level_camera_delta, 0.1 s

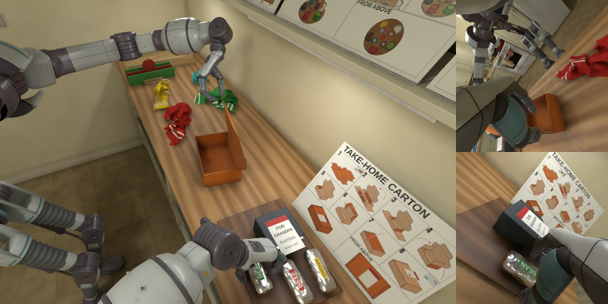R 97 741 263, 6 98 -16, 93 1 37, 72, tips 21 12 153, 30 104 154, 5 104 155. L -41 572 924, 37 87 -32, 77 -9 64, 32, tips 21 -32 153, 30 -84 154, 6 -85 155. Base. Camera 1659, 1 70 71, 100 -2 0

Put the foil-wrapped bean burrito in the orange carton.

R502520496500500500499t500502500i500498500m500498500 L500500500500500500501t500499500m500500500 B500500500
